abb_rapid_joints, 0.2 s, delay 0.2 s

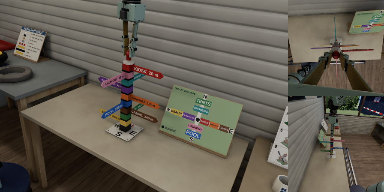R joints 53 37 83 0 60 137, 544 -683 501, 0 0 -100, -18 -98 0, 33. Torso joints 239. Camera -446 -1371 839, 78 45 -44, 53 -84 8
MoveAbsJ [53.0,37.1,83.4,0.1,59.5,137.4], vmax, fine, tool0;
g_MoveTo 33.4;
Set_torso [239.5];

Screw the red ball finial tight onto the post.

MoveAbsJ [52.9,37.0,83.6,-0.1,59.1,166.4], vmax, fine, tool0;
g_MoveTo 21.4;
